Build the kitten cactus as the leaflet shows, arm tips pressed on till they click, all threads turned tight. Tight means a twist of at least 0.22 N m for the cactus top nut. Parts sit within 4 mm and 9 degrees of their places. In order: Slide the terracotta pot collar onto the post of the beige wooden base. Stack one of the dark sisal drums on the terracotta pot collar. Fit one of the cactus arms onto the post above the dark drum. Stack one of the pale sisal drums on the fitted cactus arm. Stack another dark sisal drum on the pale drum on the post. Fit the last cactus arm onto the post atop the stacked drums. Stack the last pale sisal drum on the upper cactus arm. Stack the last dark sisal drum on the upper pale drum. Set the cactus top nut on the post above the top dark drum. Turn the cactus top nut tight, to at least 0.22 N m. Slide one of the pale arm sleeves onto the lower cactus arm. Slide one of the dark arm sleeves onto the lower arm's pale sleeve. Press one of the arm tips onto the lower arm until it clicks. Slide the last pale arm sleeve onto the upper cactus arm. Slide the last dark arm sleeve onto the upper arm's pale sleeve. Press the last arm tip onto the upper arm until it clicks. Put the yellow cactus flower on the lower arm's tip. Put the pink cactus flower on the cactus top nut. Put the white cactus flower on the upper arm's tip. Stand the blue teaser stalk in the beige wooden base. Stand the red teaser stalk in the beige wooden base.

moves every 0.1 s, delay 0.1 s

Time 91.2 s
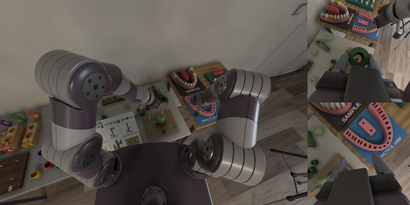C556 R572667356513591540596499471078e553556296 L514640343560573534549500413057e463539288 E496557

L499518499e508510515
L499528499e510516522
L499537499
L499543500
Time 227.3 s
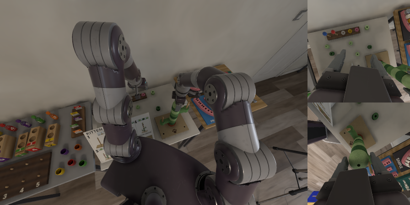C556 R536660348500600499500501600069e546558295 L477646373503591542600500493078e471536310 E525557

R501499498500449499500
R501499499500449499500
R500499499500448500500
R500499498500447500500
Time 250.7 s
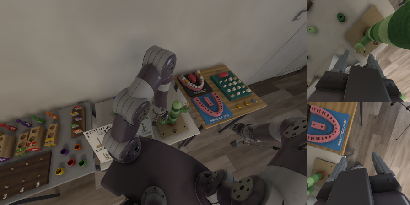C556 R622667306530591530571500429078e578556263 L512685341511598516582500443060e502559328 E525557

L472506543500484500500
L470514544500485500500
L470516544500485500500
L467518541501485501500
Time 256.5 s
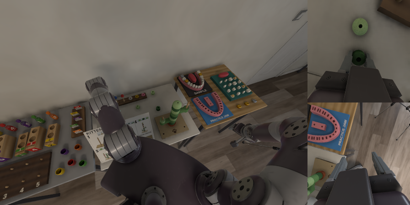C556 R622667305530591530571499429078e578556262 L420736361490598517586500552039e429610346 E525557

L504460500500501500500
L508452501500502500500
L514449502500504500500
L521451504499507500500
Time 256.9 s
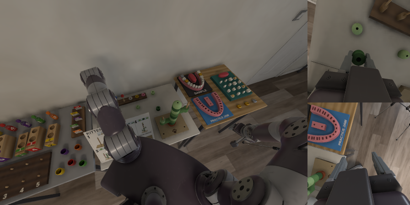C556 R622667305530591529571499429078e579556262 L422718362490598517587500550039e431595345 E525557

L529457507499509500500
L536462509500511499500
L543470510500514499500
L548477511500516499500
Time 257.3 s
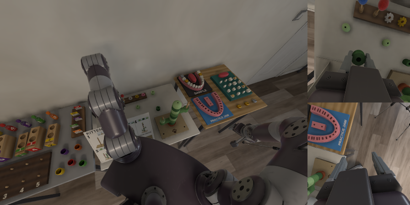C556 R622667305530591529571499429078e578556262 L435701365493598518593500537039e442577344 E525557

L551483510500517500500
L552486508500517500500
L553486505500517499500
L554485501500517499500
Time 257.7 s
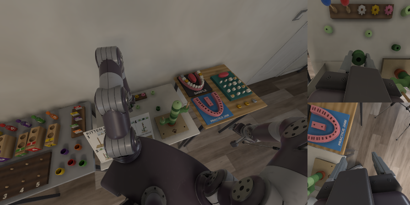C556 R622667305530591529571499429078e578556262 L456694369497598519599501513039e458569344 E525557

L554484495500518499500
L553484489500518499500
L551484482500517499500
L548485476500517499500
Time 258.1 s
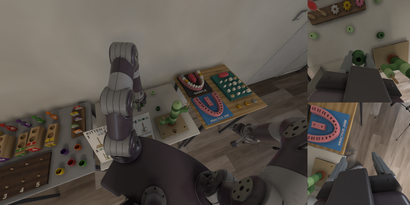C556 R622667305530591529571499429078e578556262 L478687367502598519599500487039e473563340 E525557

L546486472500517499500
L546487469500518500500
L545489468500519500500
L543491469499519499500
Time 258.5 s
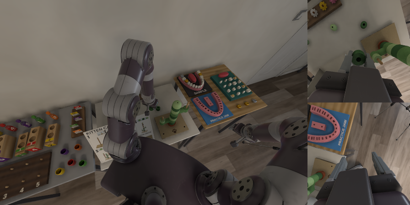C556 R622667305530591530571499429078e578556262 L497681355507598519592501462039e486557332 E525557

L538494472499517499500
L533497475500515499500
L525499480500509499500
L516500486499504499500
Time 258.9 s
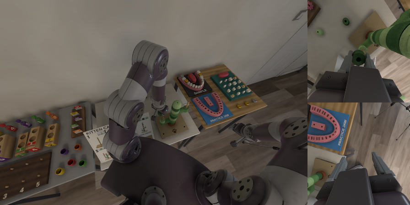C556 R622667306530591530571499429078e578556262 L512679344511598516581501441039e497554323 E525557

L508500492
L502500497500500500500
hold
hold
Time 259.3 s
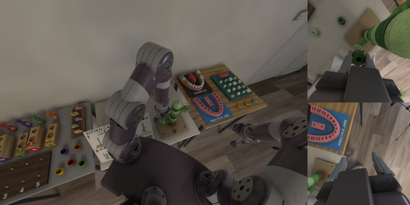C556 R622667306530591530571499429078e578556262 L515679342511598515580500440039e500554321 E525557

hold
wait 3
L499504500
L499510499501500499500
L499512499
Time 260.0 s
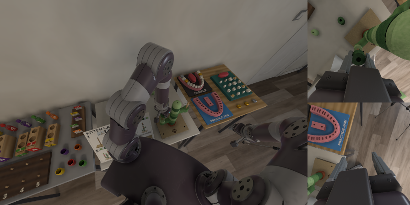C556 R622667306530591530571500429078e578556263 L515681342512598515580500440039e500555322 E525557

L499512499501500499500
L499511500
L499511499
L500515499
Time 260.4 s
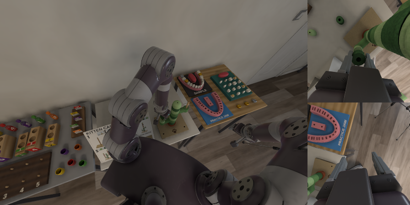C556 R622667305530591530571500429078e578556262 L515686342513598516580500440039e502560325 E525557

L499520499
L499518500
L499514499
L499510499
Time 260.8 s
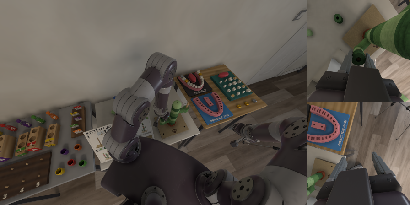C556 R622667305530591530571500429078e578556262 L515694342513598516580500440039e505567329 E525557

L499508499
L500504499
hold
hold
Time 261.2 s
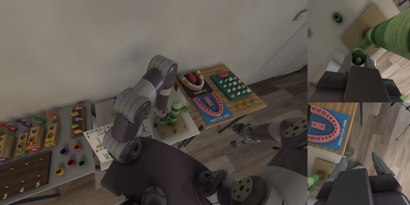C556 R622667305530591530571500429078e578556262 L515697342513598516580500440039e507571330 E525557

L499499499500500500522
hold
hold
hold
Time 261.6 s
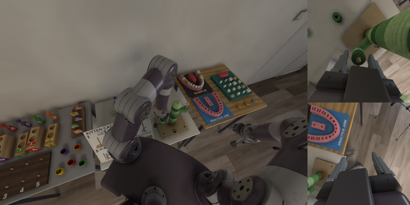C556 R622667305530591530571500429078e578556262 L515697342513598516580500440061e507571330 E525557

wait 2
L498487498
L494475498
L486468507500497499500
L477470518500494500500
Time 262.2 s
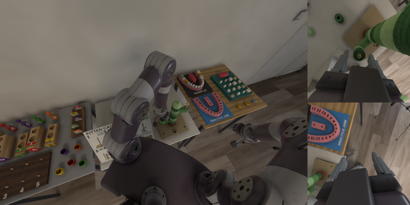C556 R622667305530591530571500429078e578556262 L514690341513598516580500441061e504565328 E525557

L471485531500490500500
L469503540500487500500
L468513545500486501500
L468515546500487501500
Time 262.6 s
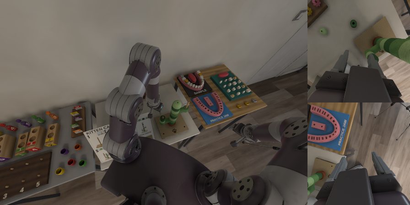C556 R622667306530591530571500429078e578556263 L502686356511598518589499454061e492560332 E525557

L468515545500489501500
L467515543500490501500
L464515541501490500500
L463515538501490500500
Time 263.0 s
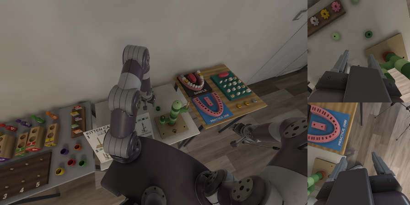C556 R622667305530591530571500429078e578556262 L489693374507598518595499469061e483568344 E525557

L467513528501491500500
L473508518500494500500
L476506514500495501500
L477507513500495500500
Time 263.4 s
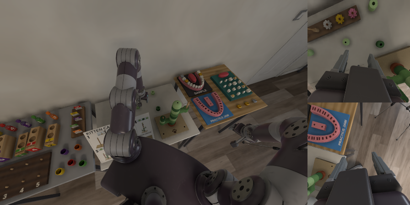C556 R622667305530591530571499429078e578556262 L476699384505598520598500479061e474575351 E525557

L469510513500493500500
L457513512499491500500
L448515507499489500500
L446515501499489500500
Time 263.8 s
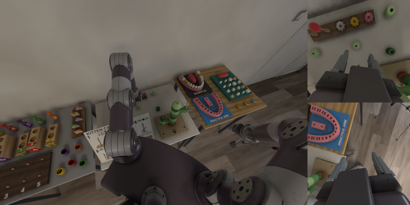C556 R622669305530591530571500429078e578558262 L461707388502598521600500491061e464583354 E525557

L447515495499489500500
L447513491499488500500
L447514488499488500500
L447515488500489500500
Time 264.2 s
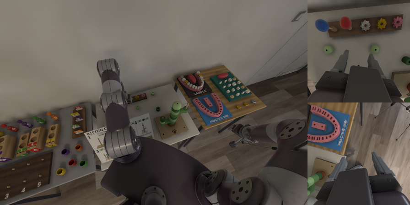C556 R622669305530591530571500429078e578558262 L439714386499598520600500508061e448590354 E525557

L448515488500489500500
L448517488499489500500
L453518489499491500500
L458519491499492500500
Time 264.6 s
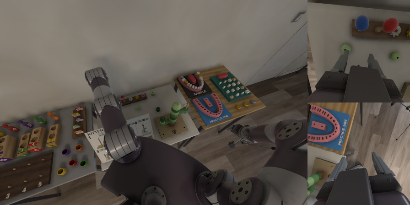C556 R622672305530591530571499429078e579561262 L417724380495598520597500524061e432600350 E525557

L470519494
L483515498498498500500
L493509500
hold
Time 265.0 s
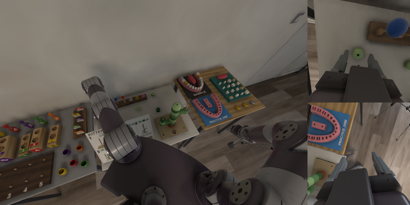C556 R622673305530591530571499429078e579561262 L407733378494598520596500529061e424610346 E525557

hold
hold
L500499499
hold
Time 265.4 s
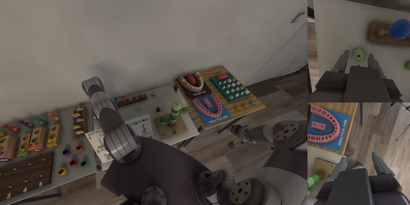C556 R622672305530591530571499429078e578561262 L406733378494598519595500530061e424611346 E525557

hold
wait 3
L501499498
L502502498
L502504498500499500500
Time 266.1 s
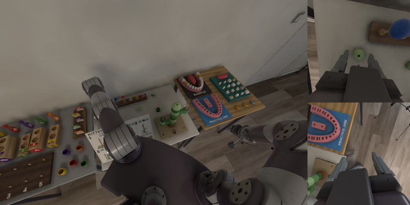C556 R622672305530591530571499429078e579561262 L406733378494598518595500530061e424611346 E525557

L502504497
L502503497
L502503497
L501504498
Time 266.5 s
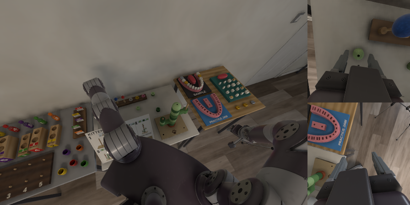C556 R622672305530591530571499429078e579561262 L407735377494598518595500531061e424613346 E525557

L501505499
L501505499
L500504499
L500504499
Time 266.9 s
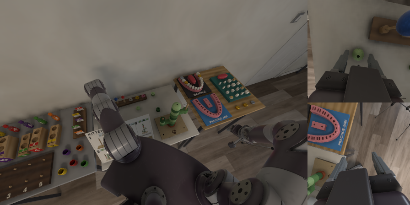C556 R622672305530591530571499429078e579561262 L407738377494598518595500530061e424615346 E525557

L500504499
L500504499
L500504499
L500505500
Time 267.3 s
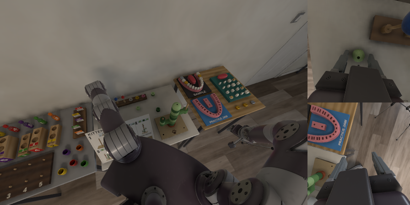C556 R622672305530591530571499429078e579561262 L407740377494598518595500530061e424618346 E525557

L500504500
L501504499
hold
L500500499
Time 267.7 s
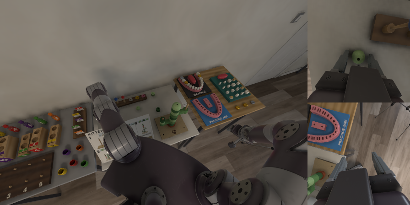C556 R622672305530591530571499429078e579561262 L407743377494598518595500530061e425620346 E525557

hold
hold
L501499499500500500460
L501499499500500500460
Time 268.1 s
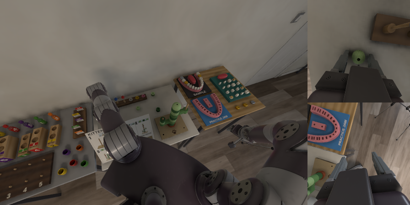C556 R622672305530591530571499429078e579561262 L407743377494598518595500531061e425621346 E525557

L500499499500500500460
L500499499500500500490
L500499499500500500490
L501499499500500500490
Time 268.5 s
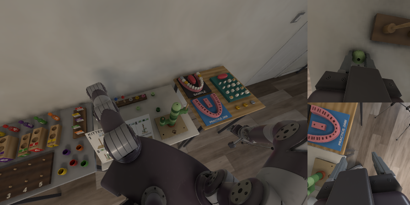C556 R622672305530591530571499429078e578561262 L407743377494598518595500530039e425621346 E525557

hold
hold
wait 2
L501486499
L502471499
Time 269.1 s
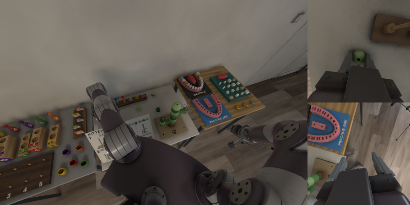C556 R622672305530591530571499429078e579561262 L407742377494598518595500531039e425621346 E525557

L509459499500501500500
L518452499500502500500
L528456499500504499500
L536464500500506499500
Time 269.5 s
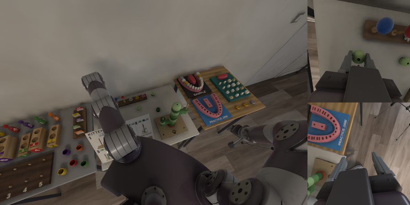C556 R622672305530591530571499429078e579561262 L412724378494598518596500529039e427604347 E525557

L544473500501508500500
L551477501501510500500e537478497
L558479500500511499500e539478501
L558480501500512499500e539480503
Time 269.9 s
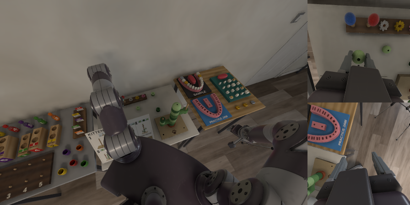C556 R622672305530591529571499429078e579561262 L431713379497598519599500517039e439592348 E525557

L555482499500512499500e537482499
L555481495500512500500e538481495
L554480491500512500500
L554480487500512499500
